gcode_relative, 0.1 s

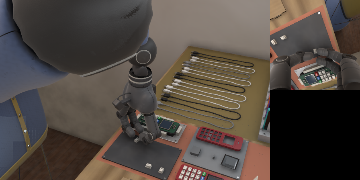R 476 169 12, 0 0 -100, -86 51 0, 9, tips 0 -16 159, 15 15 160, -15 14 160. Camera 709 -463 573, -31 80 -52, 93 37 1

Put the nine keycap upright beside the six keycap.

G91 G1 X-0.2 Y0.0 Z-2.2 A0.0 B0.0 C0.0 S8.2
